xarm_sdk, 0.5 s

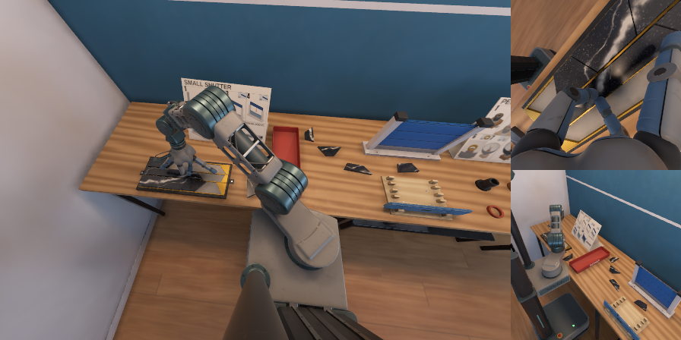R 332 517 809, -25 0 -97, 97 1 -25, 0, tips 0 -8 157, 124 0 138, 0 11 155, -124 0 139. Base. Head 6 63. Camera 3 169 1532, 45 4 -89, 10 -100 0
arm.set_servo_cartesian([332.1, 517.2, 808.5, -165.3, -0.4, 90.4])
arm.set_gripper_position(0)
arm.move_thumb(0.0, -8.0, 157.4)
arm.move_index(123.7, 0.0, 138.4)
arm.move_middle(0.0, 10.6, 155.2)
arm.move_ring(-123.6, 0.0, 138.6)
base.move(0.0, 0.0, 0.0)
head.move(5.6, 63.0)

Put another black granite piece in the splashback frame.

arm.set_servo_cartesian([331.7, 517.5, 815.1, -165.1, -0.3, 90.4])
arm.set_gripper_position(41)
arm.move_thumb(0.0, -13.3, 156.9)
arm.move_index(124.3, 0.0, 138.3)
arm.move_middle(0.0, 14.3, 158.2)
arm.move_ring(-124.0, 0.0, 138.3)
head.move(5.5, 63.0)
